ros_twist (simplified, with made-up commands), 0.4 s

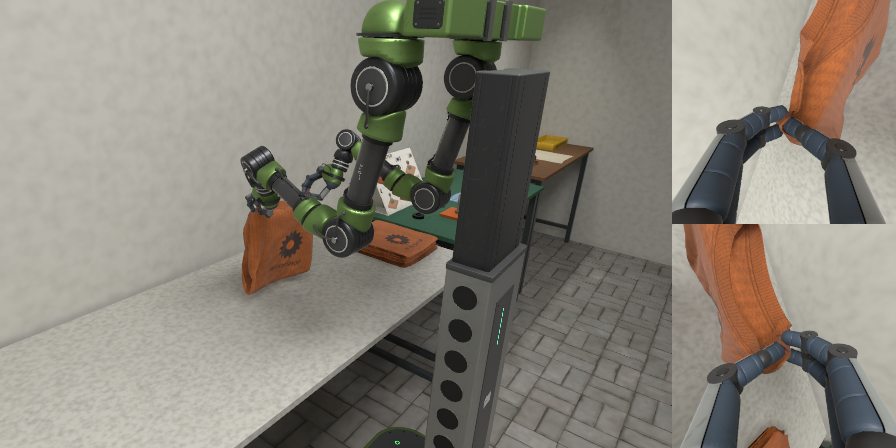R 592 -111 1140, 70 33 -63, 71 -25 66, 0, tips 0 -6 140, 12 6 144, -12 7 144. L 597 124 1141, 70 -35 -63, -71 -23 -66, 0, tips 0 6 144, 12 -5 146, -12 -7 144. Base. Camera -487 1145 1670, 56 -74 -36, -79 -61 3

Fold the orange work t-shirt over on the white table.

right_twist: {linear: {x: -0.005, y: -0.001, z: 0.001}, angular: {x: 0.00, y: -0.01, z: 0.00}}
right_gripper: {position: 0.000}
right_thumb: {thumb_x: 0.000, thumb_y: 0.000, thumb_z: 0.000}
right_index: {index_x: 0.000, index_y: 0.000, index_z: 0.000}
right_middle: {middle_x: 0.000, middle_y: 0.000, middle_z: 0.000}
left_twist: {linear: {x: -0.004, y: 0.000, z: 0.002}, angular: {x: 0.00, y: -0.01, z: 0.00}}
left_gripper: {position: 0.000}
left_thumb: {thumb_x: 0.000, thumb_y: 0.000, thumb_z: 0.000}
left_index: {index_x: 0.000, index_y: 0.000, index_z: 0.000}
left_middle: {middle_x: 0.000, middle_y: 0.000, middle_z: 0.000}
cmd_vel: {linear: {x: -0.136, y: 0.000}, angular: {z: -0.001}}
